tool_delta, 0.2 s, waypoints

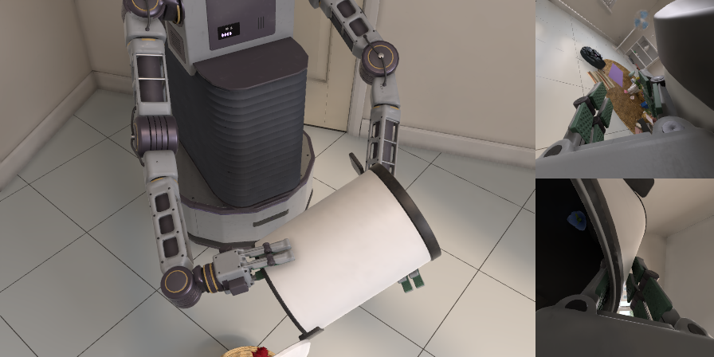R 37 897 704, 95 -22 21, -20 -97 -12, 18. L 343 1062 763, 21 10 -97, -44 -88 -18, 55. Camera 1533, 0 69 72, 100 0 0

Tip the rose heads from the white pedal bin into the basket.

R501502498510501500482 L511527502505499504502
